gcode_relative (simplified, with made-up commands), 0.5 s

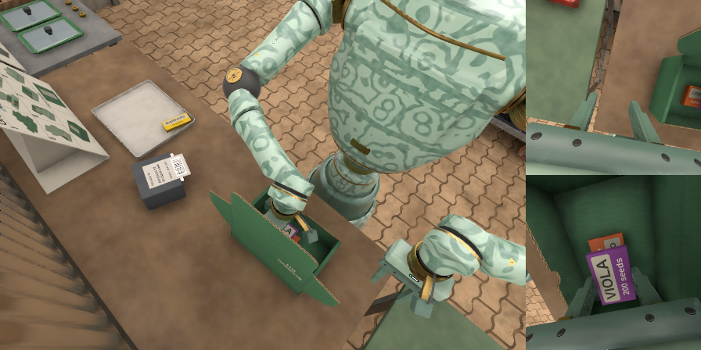R 452 -21 66, -1 -1 -100, 100 4 -1, 54. L 423 247 153, 17 1 -99, 0 -100 -1, 50. Base. Camera 712 98 773, -42 -31 -85, -68 73 7

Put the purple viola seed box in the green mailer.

T1 G91 G1 X-0.5 Y-0.2 Z-24.3 A-0.1 B0.1 C0.1 S68.8
